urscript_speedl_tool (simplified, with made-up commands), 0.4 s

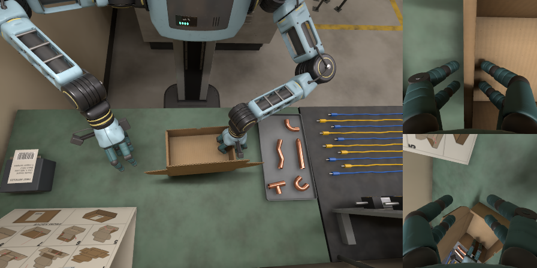R -187 598 120, 23 84 -50, -35 55 76, 50, tips 19 -33 131, 19 33 131, -19 33 131, -19 -33 131. L 163 766 201, 1 99 -16, -99 0 -10, 31, tips 19 24 130, 19 -24 130, -19 -24 130, -19 23 130. Base. Camera 795, 6 95 31, 100 -6 0

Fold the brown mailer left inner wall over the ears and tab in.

right: speedl(in_tool([0.000, 0.000, 0.000, 0.00, 0.00, 0.00]), a=5)
right: rq_move(141)
right: set_thumb([0.000, 0.000, 0.000])
right: set_index([0.000, 0.000, 0.000])
right: set_middle([0.000, 0.000, 0.000])
right: set_ring([0.000, 0.000, 0.000])
left: speedl(in_tool([0.004, 0.000, -0.030, 0.01, -0.02, 0.00]), a=5)
left: rq_move(178)
left: set_thumb([0.000, 0.000, 0.000])
left: set_index([0.000, 0.000, 0.003])
left: set_middle([0.000, 0.000, 0.000])
left: set_ring([0.000, 0.004, 0.000])
set_base([0.000, 0.000, 0.000])
